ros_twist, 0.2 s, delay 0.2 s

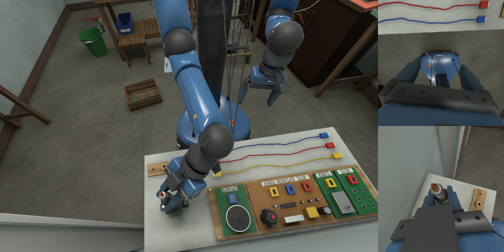R 670 -269 147, 34 -62 -71, -88 -48 0, 32. L 378 62 146, 7 -11 -99, -20 -98 9, 94. Base. Camera 750 -182 637, -52 0 -85, 10 99 -7

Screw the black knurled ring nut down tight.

right_twist: {linear: {x: 0.002, y: 0.004, z: 0.000}, angular: {x: 0.00, y: 0.01, z: -0.59}}
right_gripper: {position: 0.022}
left_twist: {linear: {x: 0.000, y: 0.000, z: 0.000}, angular: {x: 0.00, y: 0.00, z: 0.00}}
left_gripper: {position: 0.094}
cmd_vel: {linear: {x: 0.000, y: 0.000}, angular: {z: 0.00}}
